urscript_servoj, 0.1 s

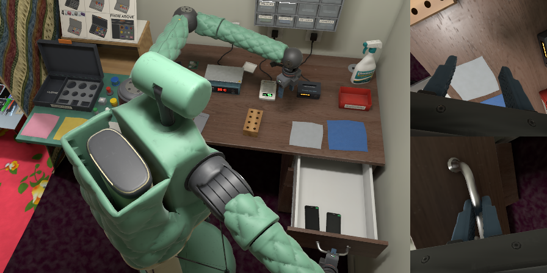R joints 13 83 -79 112 -79 -28 42, 458 -503 49, 76 34 -56, -43 -38 -82, 12. L joints 83 40 -93 106 82 -84 -23, 744 114 354, 0 0 -100, 100 0 0, 60. Torso joints 698. Base. Camera -247 -638 1673, 33 49 -81, 79 -62 -5
servoj([0.2319, 1.4499, -1.3723, 1.9468, -1.3847, -0.4836, 0.7325]) # right
rq_move(228) # right
servoj([1.4498, 0.6909, -1.6292, 1.8489, 1.4346, -1.4620, -0.3990]) # left
rq_move(115) # left
set_torso([0.698])
set_base([0.000, 0.000, 0.0000])

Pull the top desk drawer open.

servoj([0.2293, 1.4529, -1.3736, 1.9438, -1.4070, -0.4869, 0.7412]) # right
rq_move(175) # right
servoj([1.4497, 0.6895, -1.6297, 1.8478, 1.4348, -1.4631, -0.3989]) # left
rq_move(173) # left
set_base([0.000, 0.000, 0.0003])
